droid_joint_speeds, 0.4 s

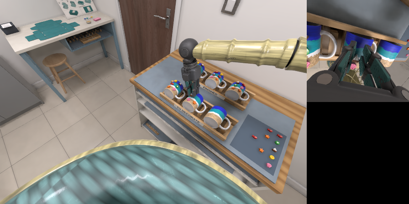R joints 104 11 74 101 105 96 -81, 622 90 926, -9 -37 -93, -22 -90 38, 19. Torso joints 599. Base. Camera 114 38 1439, 52 31 -80, 52 -86 0

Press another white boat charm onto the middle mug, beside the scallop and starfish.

[-0.01, 0.00, -0.01, 0.01, -0.02, -0.01, -0.02, 1.00, 0.000, 0.000, 0.000, 0.000]
